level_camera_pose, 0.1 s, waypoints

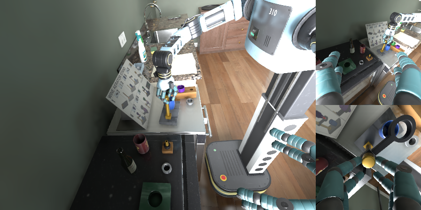R -22 492 577, 0 100 0, 81 0 58, 25, tips 18 -20 132, 19 21 131, -19 18 131, -19 -17 131. L 148 277 111, -63 36 68, 70 -11 71, 112, tips 19 66 131, 19 -66 131, -19 -66 131, -19 66 131. Base. Camera 677, -10 67 73, 99 15 0
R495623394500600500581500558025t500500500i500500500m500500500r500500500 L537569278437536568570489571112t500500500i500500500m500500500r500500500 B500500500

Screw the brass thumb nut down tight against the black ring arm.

R493623394500600500595500532008t500510496i500486495m500489496r500512495 B501500500
